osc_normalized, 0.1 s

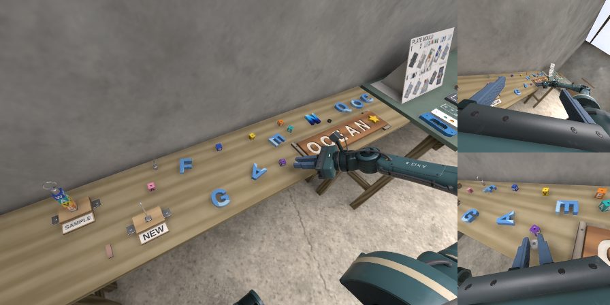R 395 -482 47, 72 35 -59, 43 -90 -2, 16. L 352 203 339, 37 -93 -7, -85 -37 38, 110. Base. Camera 218 28 632, 46 -44 -77, -61 -79 9

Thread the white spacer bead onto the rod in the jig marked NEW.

[0.067, 0.125, 0.043, 0.026, -0.002, 0.074, 0.83, 0.000, 0.000, 0.000, 0.000, 0.000, 0.000, -1.00, 0.000, 0.000, 0.000]
